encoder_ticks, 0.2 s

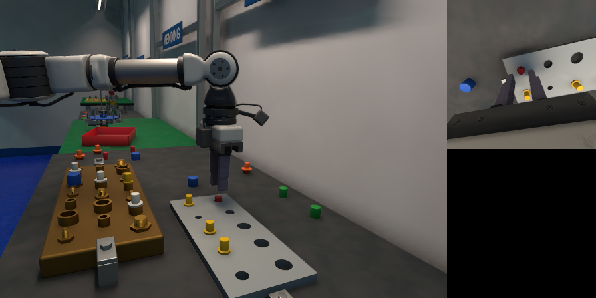R joints -40 96 89 69 84 93 153, 868 53 54, 0 -1 -100, -4 -100 1, 27. Torso joints 584. Base. Camera 623 -459 256, 43 87 -23, 90 -44 3
1596,3143,3061,2833,3004,3103,3784,27,584,0,0,2048

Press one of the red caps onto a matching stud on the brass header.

1594,3143,3061,2836,3006,3100,3783,27,584,0,0,2048
